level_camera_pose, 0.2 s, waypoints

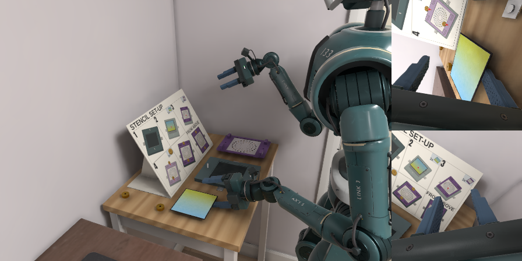R 95 353 1172, -91 41 10, -14 -52 84, 46. L 27 620 791, -86 33 39, 30 95 -13, 85. Base. Camera 674, -2 44 90, 100 4 0
R524588543409541510486448584046 L507655448414533539530595487085 B500500500

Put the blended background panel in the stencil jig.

L507655448414532539530595487032
